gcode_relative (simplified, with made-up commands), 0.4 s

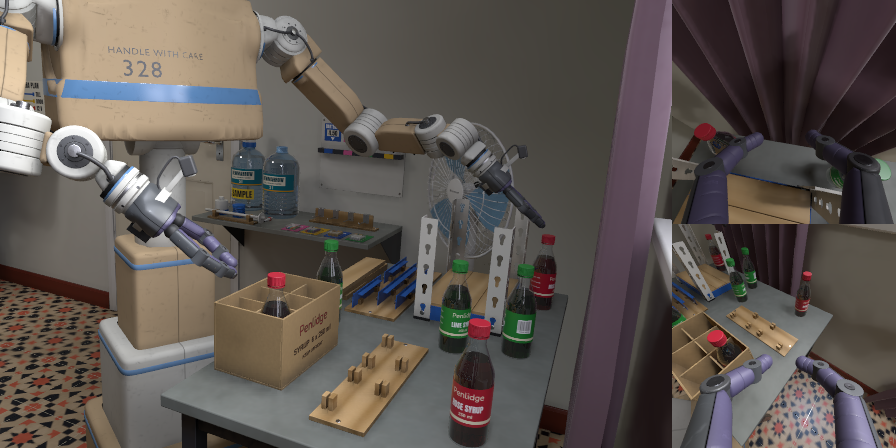R 542 -79 242, 33 71 -62, 91 -42 -1, 26, tips 0 -22 146, 0 21 146. L 530 618 246, 57 50 -65, 66 -75 1, 48, tips 0 33 146, 0 -32 146. Base. Camera 1225 -375 471, -80 56 -22, 56 83 5

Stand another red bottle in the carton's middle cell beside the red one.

T1 G91 G1 X0.0 Y0.0 Z0.0 A0.0 B0.0 C0.0 S26.5
T2 G91 G1 X-38.2 Y84.7 Z-7.4 A0.2 B0.1 C16.5 S48.2
